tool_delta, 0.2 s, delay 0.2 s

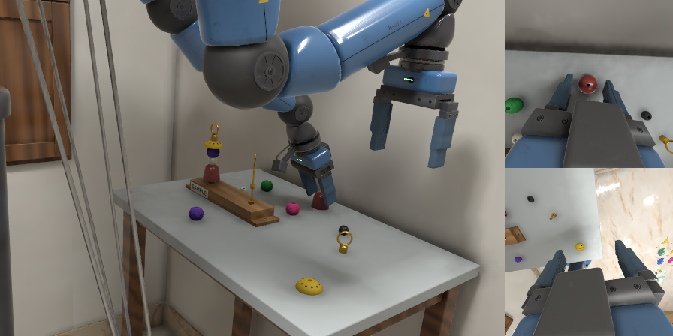R 250 176 762, 0 100 0, 63 0 -77, 94. L 190 378 1118, 38 90 23, 51 0 -86, 58. Base. Camera 411, 2 28 96, 100 -9 0

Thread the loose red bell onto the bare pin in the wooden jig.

R500500500 L496499503500500500475 B500500500
